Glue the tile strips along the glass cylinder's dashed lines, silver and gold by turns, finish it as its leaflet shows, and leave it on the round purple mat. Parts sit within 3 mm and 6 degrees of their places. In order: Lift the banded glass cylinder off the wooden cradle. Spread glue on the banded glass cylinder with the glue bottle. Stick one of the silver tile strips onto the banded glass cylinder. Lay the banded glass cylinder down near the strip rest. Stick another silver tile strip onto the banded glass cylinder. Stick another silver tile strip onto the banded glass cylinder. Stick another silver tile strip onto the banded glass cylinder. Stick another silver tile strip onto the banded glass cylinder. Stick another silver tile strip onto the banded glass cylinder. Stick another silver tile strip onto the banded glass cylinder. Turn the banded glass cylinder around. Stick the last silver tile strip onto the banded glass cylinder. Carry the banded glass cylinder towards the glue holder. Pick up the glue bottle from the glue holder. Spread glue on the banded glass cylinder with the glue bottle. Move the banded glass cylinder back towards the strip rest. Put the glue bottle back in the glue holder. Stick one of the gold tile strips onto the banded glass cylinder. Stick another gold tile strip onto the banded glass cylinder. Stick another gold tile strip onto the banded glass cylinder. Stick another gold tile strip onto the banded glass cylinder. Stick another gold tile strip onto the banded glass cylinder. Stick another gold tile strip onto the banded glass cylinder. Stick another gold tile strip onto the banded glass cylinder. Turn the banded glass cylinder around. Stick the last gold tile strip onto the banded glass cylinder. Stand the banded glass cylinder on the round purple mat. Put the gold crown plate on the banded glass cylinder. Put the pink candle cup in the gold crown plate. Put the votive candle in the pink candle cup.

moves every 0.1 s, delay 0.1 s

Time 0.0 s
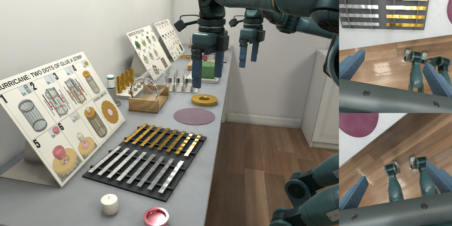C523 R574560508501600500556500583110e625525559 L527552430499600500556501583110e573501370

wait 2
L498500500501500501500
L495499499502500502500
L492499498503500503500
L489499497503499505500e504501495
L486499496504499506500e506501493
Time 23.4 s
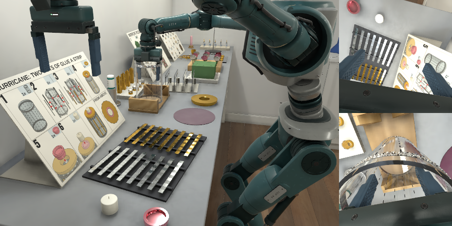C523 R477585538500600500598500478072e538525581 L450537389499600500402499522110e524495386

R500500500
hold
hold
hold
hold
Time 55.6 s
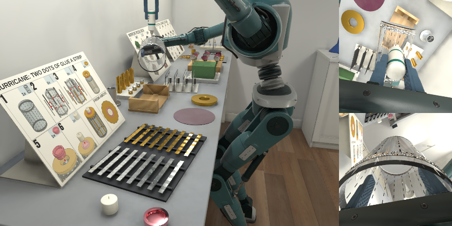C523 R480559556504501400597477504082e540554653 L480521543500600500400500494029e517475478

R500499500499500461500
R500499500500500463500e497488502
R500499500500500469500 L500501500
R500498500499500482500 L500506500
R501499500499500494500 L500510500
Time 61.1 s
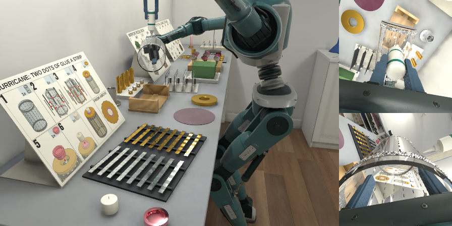C523 R480559556504502400478402497082e536540654 L480521543500600500400500494029e517474478

R501498500500500461500
R501498499500500463500
R500499499500500469500 L501501499
R500499500499500482500 L501506500
R500498501499500494500e500497500 L500510500
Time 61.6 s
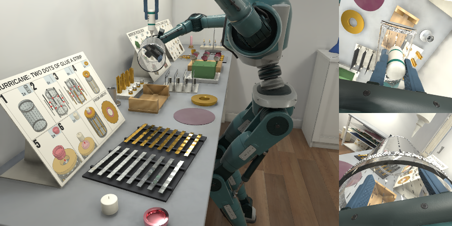C523 R480560556505501400424435496082e535535653 L480522543499600500400499494029e517474478

L500508500
L500501500
R501497499 L501494502
L501489507
L500490523
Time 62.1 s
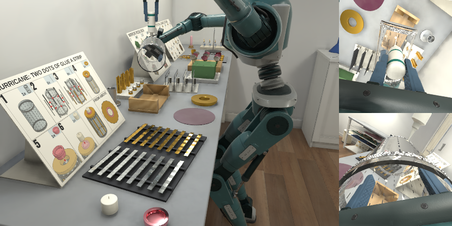C523 R480560556505502400423436495082e534534653 L480523543500600500400500494029e517475478

L499495539
L499499545e496500544
L499502540e498501539
L499507523
L500510507
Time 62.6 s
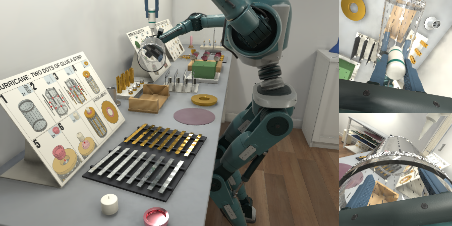C523 R480560556505501400423436495082e534534653 L479521562500600499400500494029e515474496

L500508500
L500502500
L500494500
R500497500498500498500 L501489500
R500498500499501487500 L501491500
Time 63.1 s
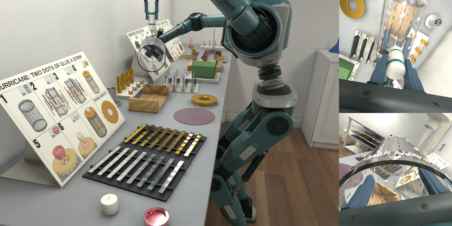C523 R480560556505501400423436496082e534534653 L479522563500600500400500494029e514475497

R501499500500501474500
R501498500500500465500
R500498500500500461500e495488495
R500498500500500463500
R500499500500500469500
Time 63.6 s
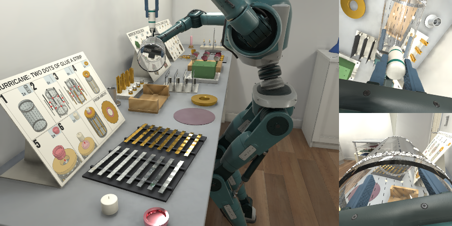C523 R480559556504502400401487496082e533530652 L479521563500600500400500494029e515475498

R501499500499500482500
hold
hold
R500498500
hold
hold
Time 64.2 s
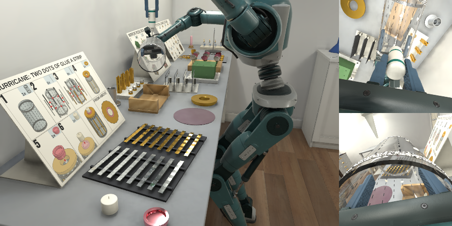C523 R480560556504501400401509496082e533527652 L479521563500600500400500494029e515475498

hold
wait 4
L500506500500501500500
L500511500500502500500
L500509500
L501502500
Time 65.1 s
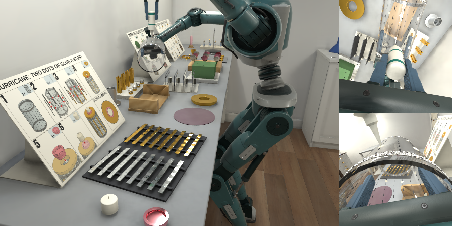C523 R480560556505502400401509496082e533527652 L479524563500600500400500496029e514475497

L501495498
L501489493
L501490477
L501495461
L502499455500500499500e507498459
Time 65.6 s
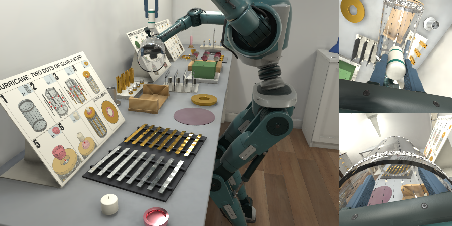C523 R480559557505501400401509496082e533527652 L479521556499600500400499496029e515475493

L502502460e507500465
L501507477
L500511492
L500508500
L501502501
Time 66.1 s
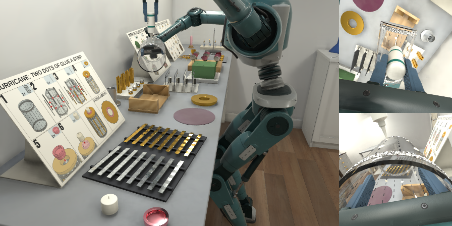C523 R480560556505502400401509496082e533527652 L480524543500600500400500496029e517475478

L501494501
R501497500498500498500 L501489500
R501498500499500487500 L500491500
R500499500500500474500
R500499499500501465500e496489494
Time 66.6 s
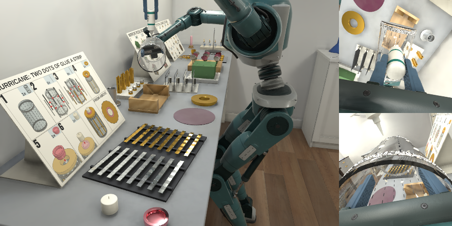C523 R480559556505502400403522496082e533527651 L480521543500600500400500496029e517475478

R500499500500501461500
R501498500499500463500
R500498500499500469500 L501501500
R500498500499500482500 L501506500
R500498500499500494500 L500510500
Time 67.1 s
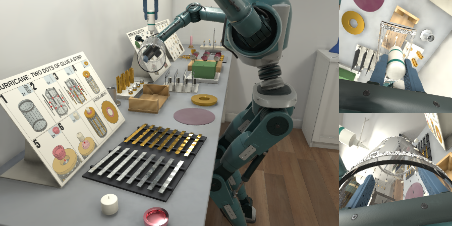C523 R480560556504501400435576498082e531521649 L480522543500600500400500496029e517475478

L500508500
L501502501
L501494502
R501497499 L500488507
L500490523
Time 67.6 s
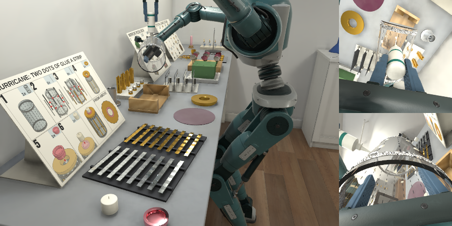C523 R480560556504501400436577498082e531521648 L480523543500600500400500496029e516475478

L500495539e497496538
L499499545
L499501540
L500507523
L500511507
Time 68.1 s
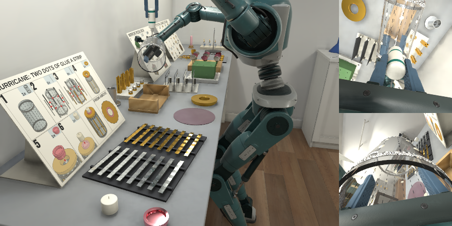C523 R480560556504501400436577498082e531521648 L479521562501600499400501496029e514475496

L500508500
L500501499
L501494500
L501490500
L501491500
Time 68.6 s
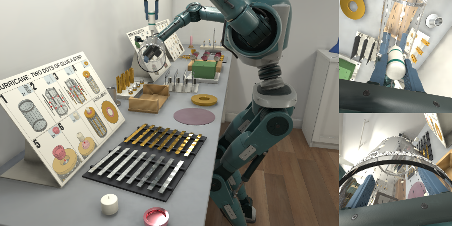C523 R480560556504501400436577498082e531521648 L479522563501600500400501496029e514476497

hold
hold
hold
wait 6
L495490497
L487482492
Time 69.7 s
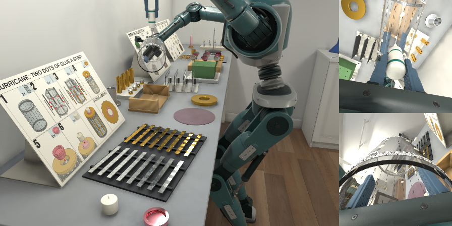C523 R480560556504501400436577498082e531521648 L479521563501600500400501496029e514475498

L473486484
L459497476
L453509473
L455518474500500501500e488516500
L462530477e488517496
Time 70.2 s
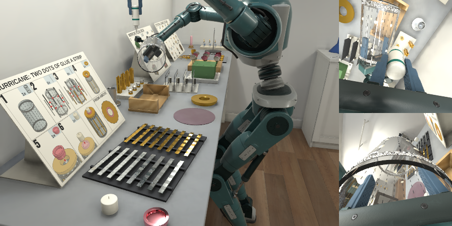C523 R480560556504501400436577498082e531521648 L460519552501600500400501496029e510480498

L469539482e487519493
L474545485
L477546486
L478547487
L478547487
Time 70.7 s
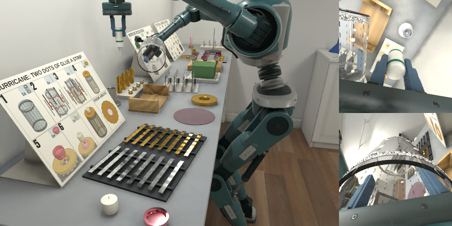C523 R480560556504501400436577498082e531521649 L445541542500600500400500496029e503490495

L479546487
L480545488
L486543492
L493541496
L497537498
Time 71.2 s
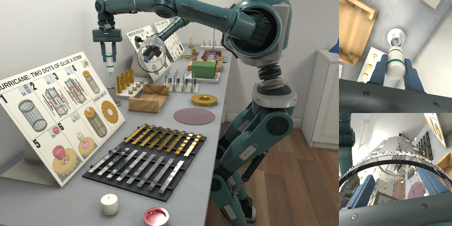C523 R480560556504501400436577498082e531521648 L435566536500600500400500495029e498504495

L499535499e497513500
L500533500
L501529501
L501524500
L501517500
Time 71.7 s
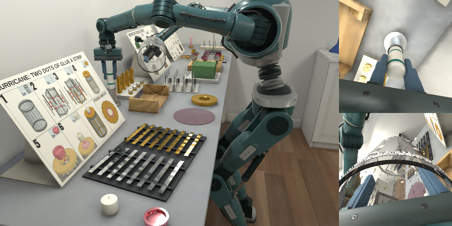C523 R480560556504501400436577498082e531521648 L435584536500600500400500495029e496513495

L501509500
hold
hold
L500499500
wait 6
R500497500 L500499500500501500517
R501490500
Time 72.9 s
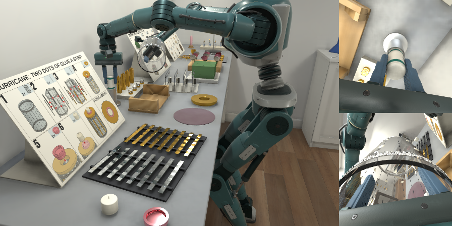C523 R480560556504501400436577498082e531521648 L435587536500600500400500495029e495515495

R501482500 L501498500
R501474500 L501489500
R501470500 L500477500
R501472500 L500466500
R500478500e503487500 L500458500500499500472
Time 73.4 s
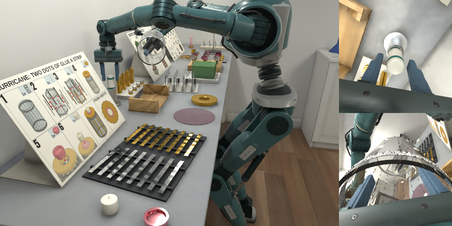C523 R480550556504501400436577498082e533515650 L435583536500600500400500496046e496513495

R500487500 L500454500
L500455500500500500500
L500462500
L501471500
L501484500
